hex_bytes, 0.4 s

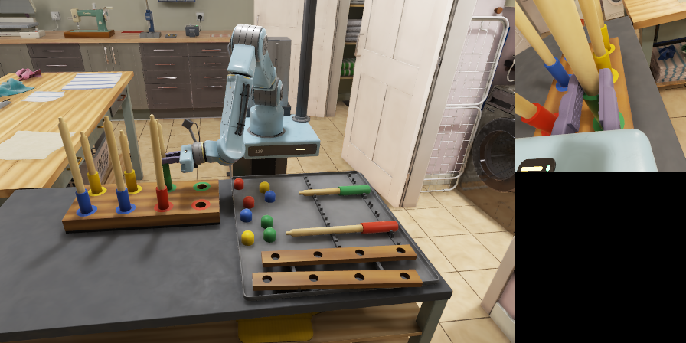R -270 471 909, -99 8 -14, -14 1 99, 18. Base. Camera 1478, 1 49 87, 100 -1 0

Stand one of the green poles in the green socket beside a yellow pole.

69D7FF81C800800800FFF800800800
